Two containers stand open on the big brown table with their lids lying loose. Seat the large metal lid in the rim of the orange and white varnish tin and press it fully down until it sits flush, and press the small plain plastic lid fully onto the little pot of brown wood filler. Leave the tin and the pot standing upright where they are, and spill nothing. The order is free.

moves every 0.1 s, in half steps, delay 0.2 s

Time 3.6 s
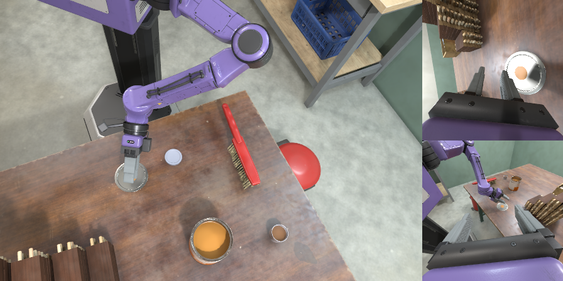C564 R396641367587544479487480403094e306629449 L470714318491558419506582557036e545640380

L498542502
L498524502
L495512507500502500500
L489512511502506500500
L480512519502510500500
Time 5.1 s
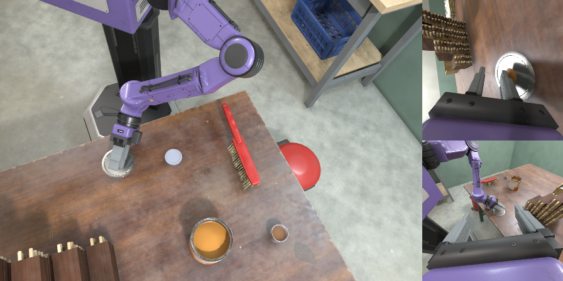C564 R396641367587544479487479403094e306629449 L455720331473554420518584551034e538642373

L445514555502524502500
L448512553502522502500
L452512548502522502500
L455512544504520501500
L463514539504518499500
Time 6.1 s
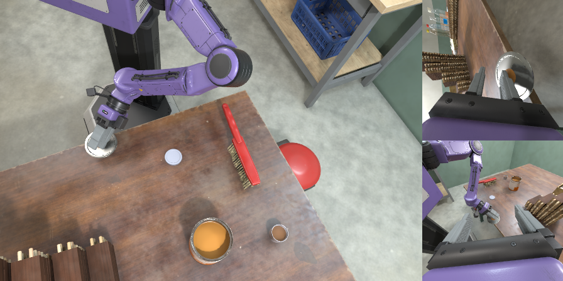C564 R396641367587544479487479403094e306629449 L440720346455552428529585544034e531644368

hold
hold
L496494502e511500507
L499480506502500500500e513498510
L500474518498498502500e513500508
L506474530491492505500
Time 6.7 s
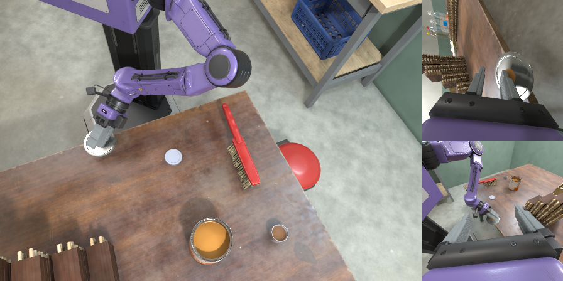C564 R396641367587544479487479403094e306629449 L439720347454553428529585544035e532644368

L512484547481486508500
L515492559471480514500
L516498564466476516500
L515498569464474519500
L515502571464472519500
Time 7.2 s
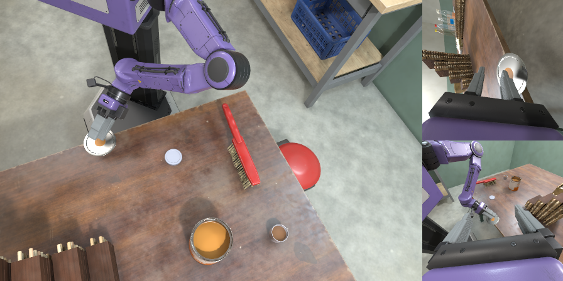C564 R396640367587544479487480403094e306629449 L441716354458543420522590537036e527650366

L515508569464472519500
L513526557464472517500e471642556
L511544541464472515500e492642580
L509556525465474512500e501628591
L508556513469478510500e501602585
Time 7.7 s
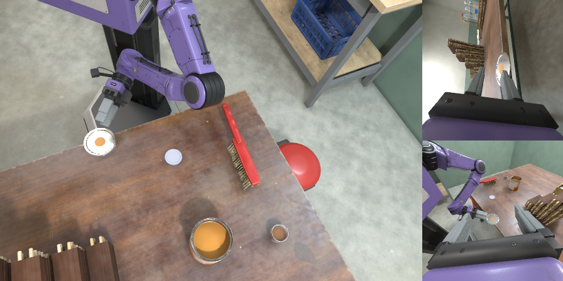C564 R396641367587544479487480403094e306629449 L443718366470517406506599516036e517675371

L505540507478486505500e502566560
hold
hold
hold
L500502500
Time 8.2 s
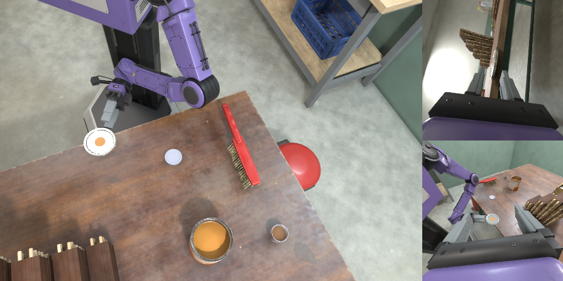C564 R396641367587544479487480403094e306629449 L444726369481500402500600500036e518688382

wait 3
L498500488500500500490
L495500476e499492492
L492500467e499490490
L491500465e501490492
L495500474
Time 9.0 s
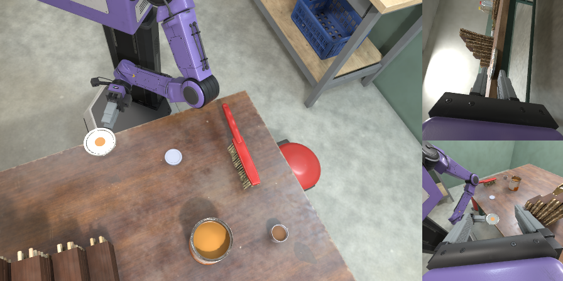C564 R396641367587544479487480403094e306629449 L444726367481500402500600500026e517687381

hold
hold
hold
hold
L500500500500500500474
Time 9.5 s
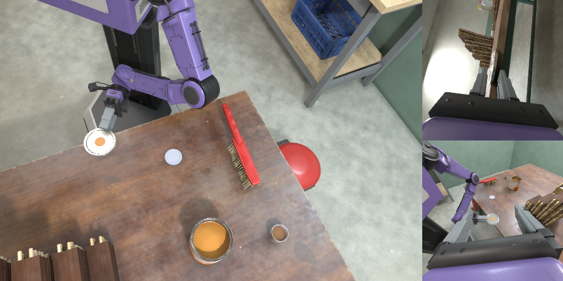C564 R396641367587544479487480403094e306629449 L443726363481500402500600500026e518686380

hold
hold
hold
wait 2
L500474500
L500446498
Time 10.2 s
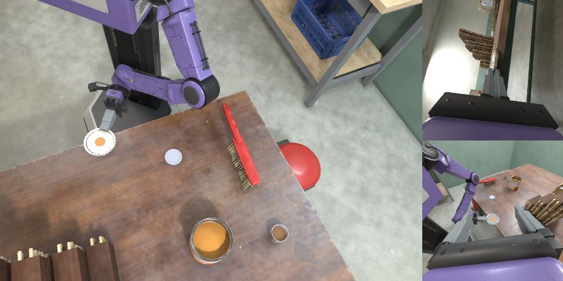C564 R396641367587544479487480403094e306629449 L443726363481499402500600499002e518686380

L502408488500498500500
L509388473500494500500
L517382445498486500500
L524388420498482500500
L530396403498478500500
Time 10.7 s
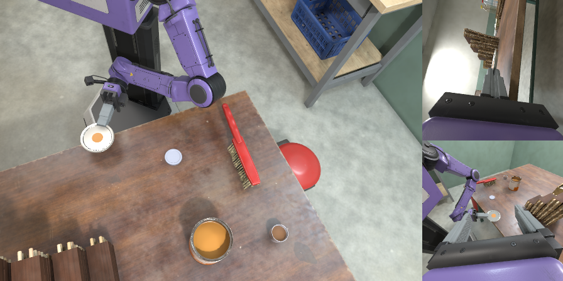C564 R396641367587544479487480403094e306629449 L444711359483501401501600501002e523680378

L533402397498476500500
L537404394500474500500
L539408394500474500500
L549412393500474502500
L559422394500472502500
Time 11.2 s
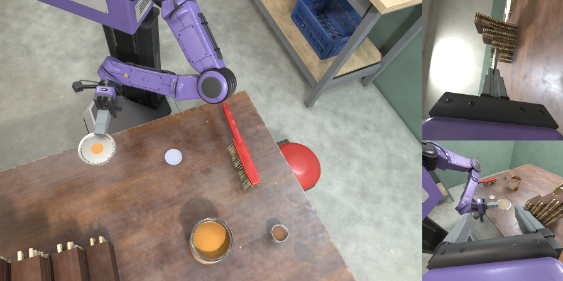C564 R396641367587544479487480403094e306629449 L451691339499500400501600500002e528667373

L575434394500472500500
L590448398500470500500
L605466404500470500500e548458526
L616484413500470500500e549470534
L625502424500472500500
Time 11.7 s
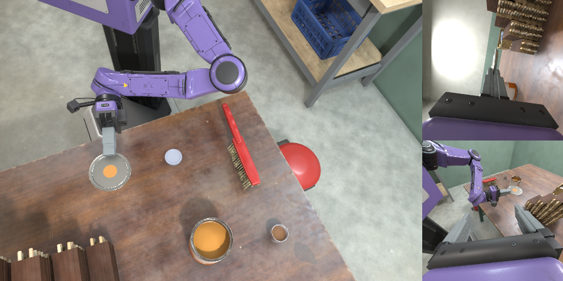C564 R396641367587544479487480403094e306629449 L465679318519500402500600500002e536655373

L633516433500474500500
L636528440500474500500
L636534444500474500500
L634538447500474500500
L633538449500476500500
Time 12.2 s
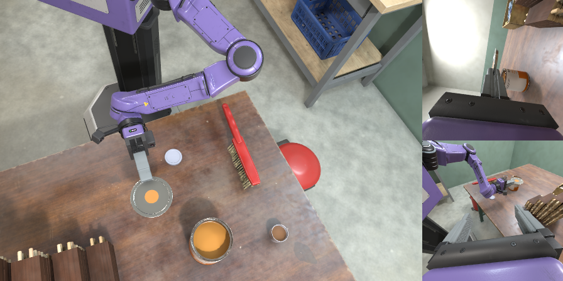C564 R396641367587544479487480403094e306629449 L491681305536500407500600500002e544650381

L621534454500478500500
L604530463500482500500
L569520475
L539510487
hold
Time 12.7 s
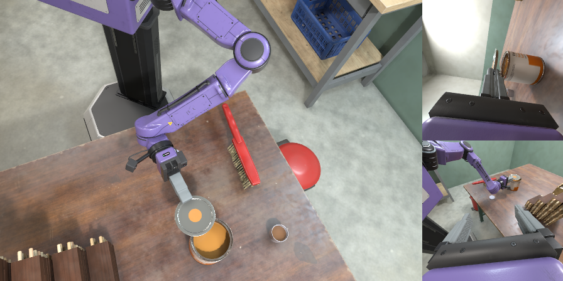C564 R396641366587544479487480403094e306629449 L513688296549499413501600500002e548648385

L502500500500498502500
hold
hold
L500500500500500500500
hold
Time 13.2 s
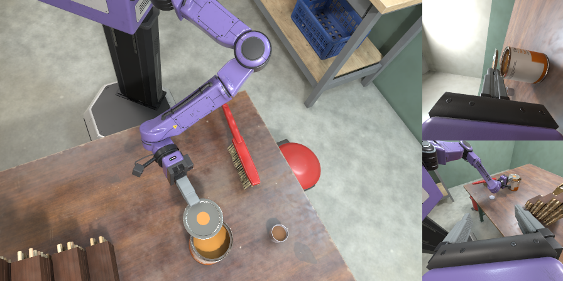C564 R396641367587544479487480403094e306629449 L515688295550500414500600500002e548648385

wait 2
L513512478
L525524461
L528536454
L522540465
L512538480
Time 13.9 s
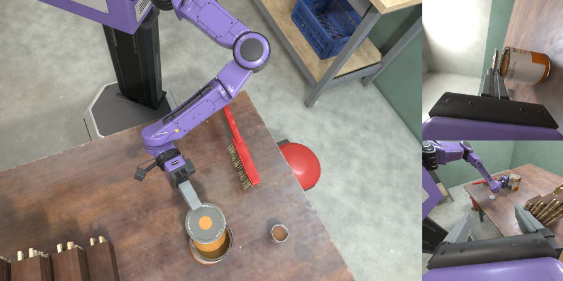C564 R396641367587544479487480403094e306629449 L518691291551500414500600500002e547649383

L505534493
L500524498
L498514500500500500514
hold
hold
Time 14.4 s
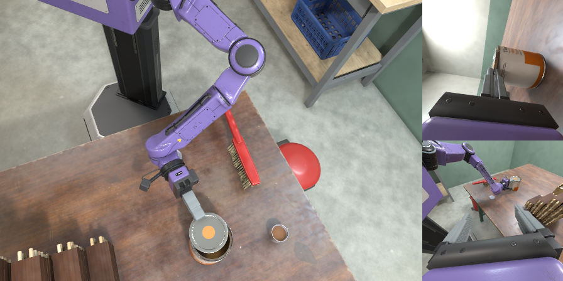C564 R396641367587544479487480403094e306629449 L519697288550500414500600500014e545651381

hold
L498500502
L492498513
L487498526e505504507
L487496526e507502509
L490492519e507502509
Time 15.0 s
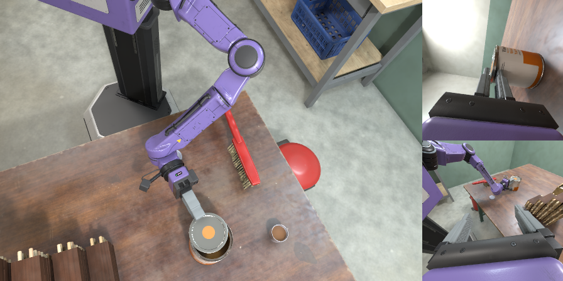C564 R396641366587544479487480403094e306629449 L519697289550500414500600500016e545651382

L495484509
L498478502
L501482496
L505488491
L510494483
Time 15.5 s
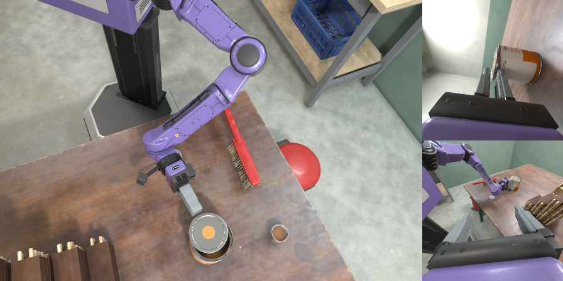C564 R396641366587544479487480403094e306629449 L517695292550500414500600500016e546651383

L513498478
L515500476
L511500478
hold
hold
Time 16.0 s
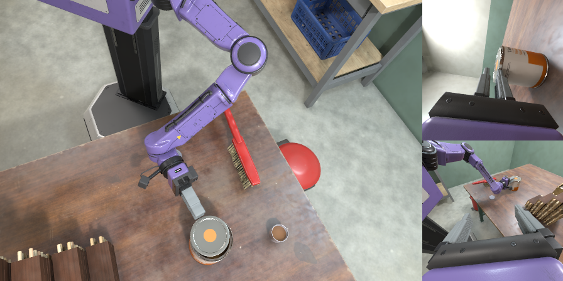C564 R396641366587544479487480403094e306629449 L519694289550500414500600500016e546651383

L502500498
hold
hold
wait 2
L503484494506500503484
L506472487513500506500
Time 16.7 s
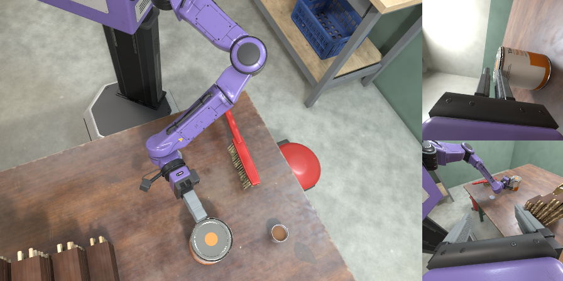C564 R396641367587544479487480403094e306629449 L520694287550500414500600500016e546651383

L513470476522500513500
L516484470531498518500
L520492463537498522500
L521500461539498523500
L521500461539500523500
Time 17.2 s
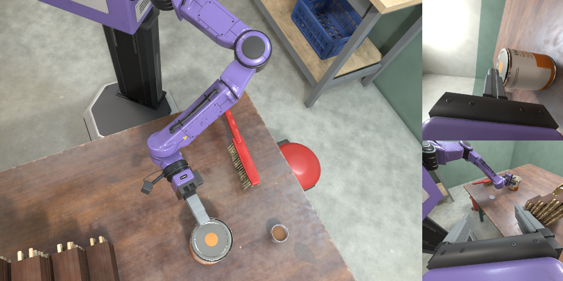C564 R396641367587544479487480403094e306629449 L522690283551517415492599514000e548647384

L519502461539500525500
L518504465535500522500
L515510472531500518500
L508520481520500514500
L505528489
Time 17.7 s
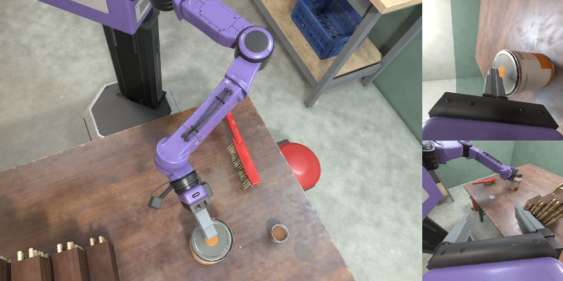C564 R396641367587544479487480403094e306629449 L526691275547544424477590538000e548645384

L501524496
L502514500502500502500
L504506501
hold
L506504501
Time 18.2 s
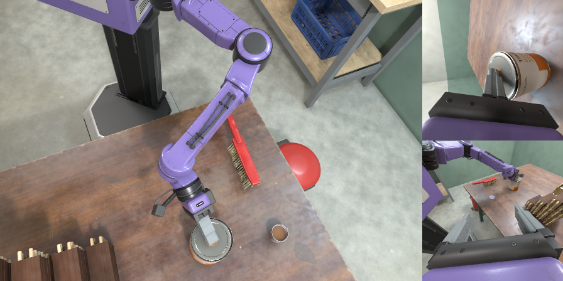C564 R396641367587544479487480403094e306629449 L527695274545550426474587543000e547645382

hold
L504510499
L502516500
L502524500
L502530500
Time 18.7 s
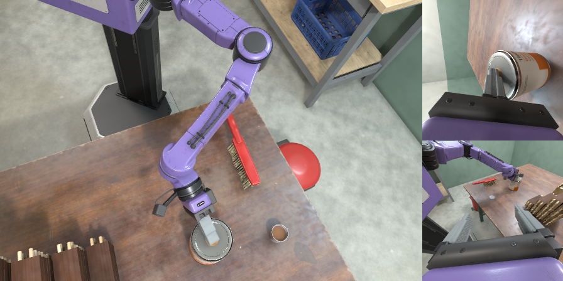C564 R396641367587544479487479403094e306629449 L527695274545550426474587542000e547645383

L502534500
L502538500
hold
hold
hold
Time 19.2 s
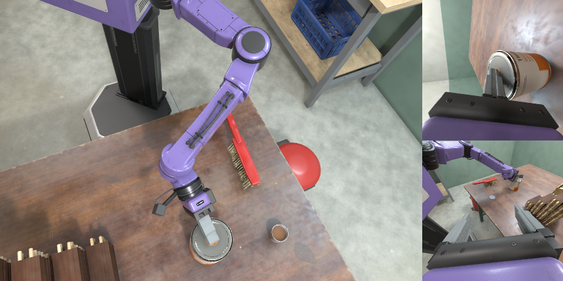C564 R396640368587544479487479403094e306629449 L527695274545547424475588540000e546646382

L504514499
L502490502
L495464511
L485442528
L469420556503500508500
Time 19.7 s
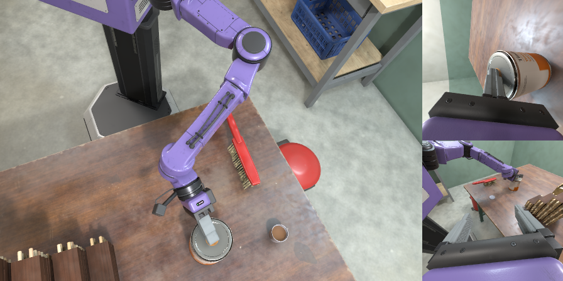C564 R396641366587544479487480403094e306629449 L527695274545549426475587542000e547645383

L456420580502500516540
L455450588504500528540
L462486585505500538540
L470516578506500546540
L473528576504500550537
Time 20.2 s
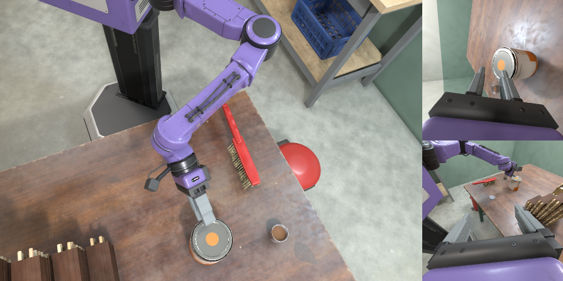C564 R396641367587544479487480403094e306629449 L520683288539556426464583544043e553640392

L473532576505498552500
L471532576505498552500e525480571
L471534574505500552500e523480574
L471534574505500552500e522478576
L473536576505500552500
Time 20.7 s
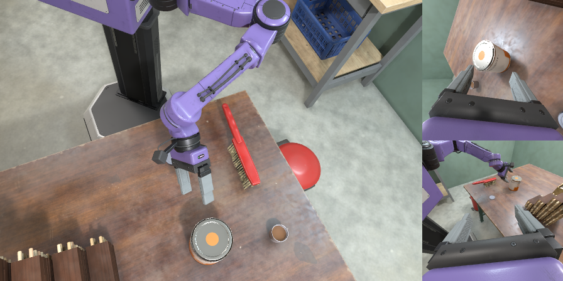C564 R396640367587544479487480403094e306629449 L515688303518567428439565545080e559637405

L472536578505500552500
L470542580505500552500
L468546583503500552500
L467554587503500552500
L467560591501500552500
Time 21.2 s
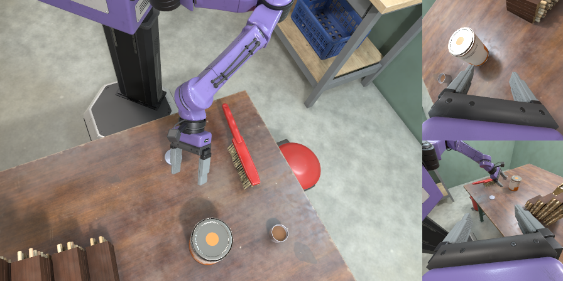C564 R396641367587544479487480403094e306629449 L509696318494571430421539547080e562634421

L466570595501500552500
L464574597498500551500
L463574593498500547500
L468568583497500541500
L477548557
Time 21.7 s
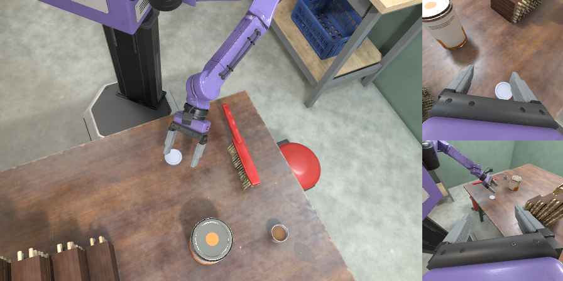C564 R396641367587544479487480403094e306629449 L503709336471565430412510546080e562638438

L486526532
L494510513501502506500
hold
hold
L500500500500500500500
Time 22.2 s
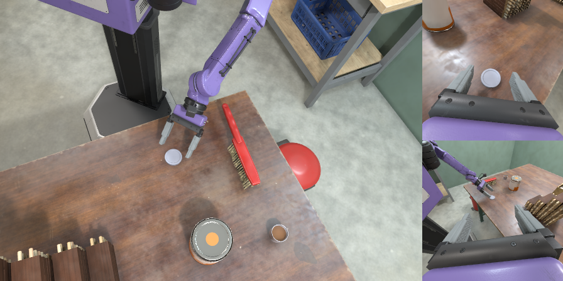C564 R396641367587544479487480403094e306629449 L500715343463560429411500546080e560643445

hold
hold
hold
L492520487
L487538475
L486550471
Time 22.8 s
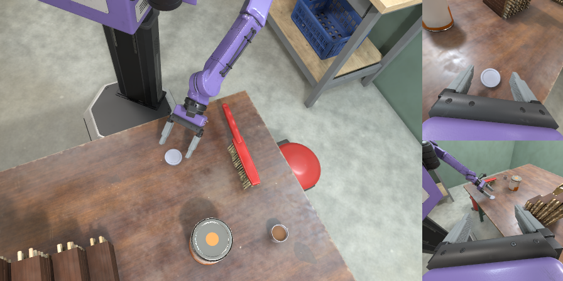C564 R396641367587544479487480403094e306629449 L500715343463560429411500546080e560643445

L489548477
L494534487
hold
hold
hold
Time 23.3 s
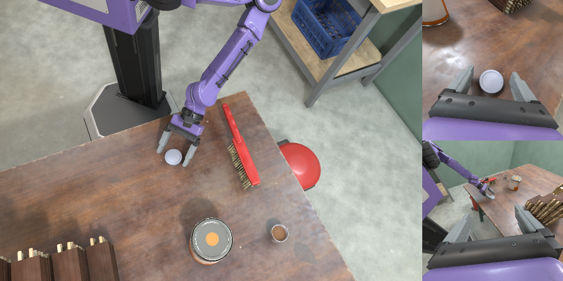C564 R396641366587544479487480403094e306629449 L498723339463560429411500546080e560652440

hold
L500500500500500500460
L500500500500500500460
L500500502500500500460
L500500500500500500490
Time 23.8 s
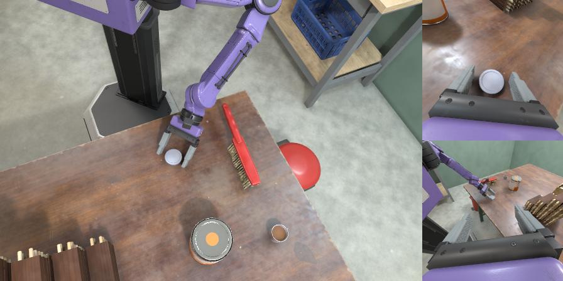C564 R396641366587544479487480403094e306629449 L498724339463560429411500546055e560652440

L500500500500500500490
L500500500500500500490
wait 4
L500468500
L503438496500498500500
L518406482500492500500
L532390466500484500500
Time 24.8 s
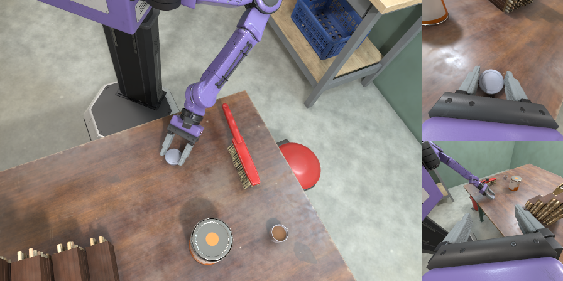C564 R396641366587544479487480403094e306629449 L498720339463560429411500546055e560649440

L553388445500474500500
L568394431500466500500
L579400421498462500500
L582402419498458500500
L586404416498458500500
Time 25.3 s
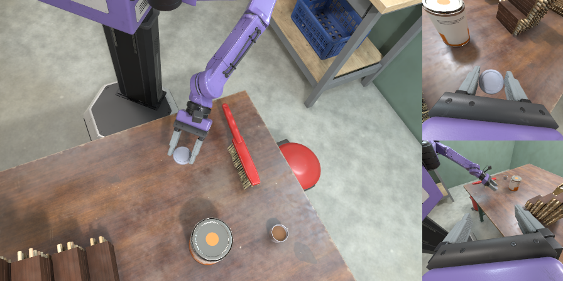C564 R396641367587544479487480403094e306629449 L508700329475561424405500531055e561640439

L588410416500456500500
L594424417500454500500
L599440421500450498500
L602464427500448498500e502500437
L602486433498448498500e500496436
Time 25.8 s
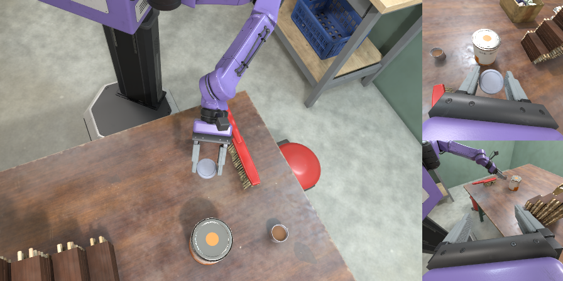C564 R396641367587544479487480403094e306629449 L526684313498561420400499502055e562641432

L601514441498448498500
L602536449498450498500
L601558457500450498500
L602576463500450500500
L601592467500448498500
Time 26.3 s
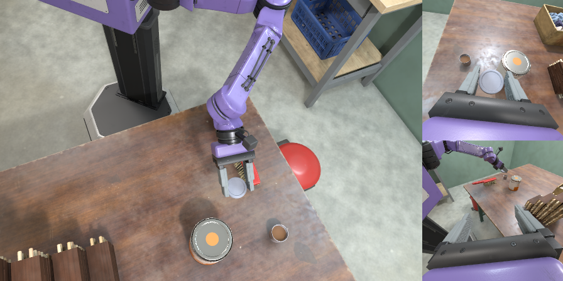C564 R396641367587544479487480403094e306629449 L546685301526560424405500468055e562640420

L599600471500450498500
L590596475500454498500
L576584480500462498500
L551556487500474498500
L530530494
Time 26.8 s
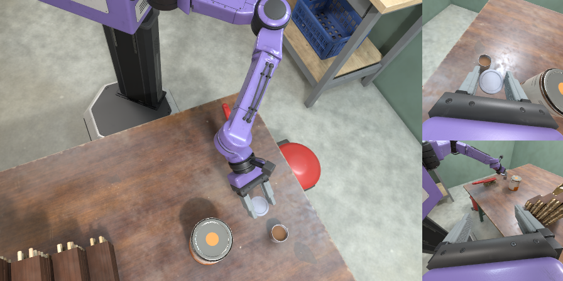C564 R396641366587544479487480403094e306629449 L564703295548560437421499439055e559641405

hold
hold
L500502502
hold
hold
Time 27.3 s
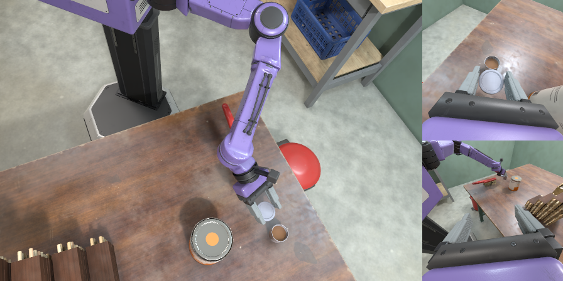C564 R396641367587544479487480403094e306629449 L568707294553560440425500434055e558641402

hold
L520506479
L539512457
L554518437
L558522432
L549526443
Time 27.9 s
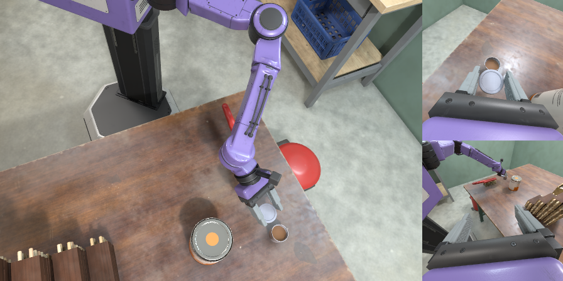C564 R396641367587544479487479403094e306629449 L571708290553560440425500434055e556641398

L535526461
L519518477
L509510491
hold
hold
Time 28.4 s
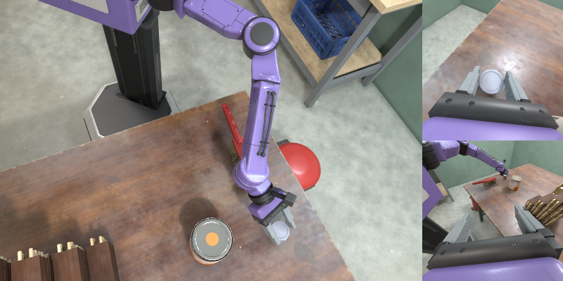C564 R396641366587544479487480403094e306629449 L579713281553560440425500434055e552642389

hold
L502502500
L502504498
L502508498
L500510498
L500512500
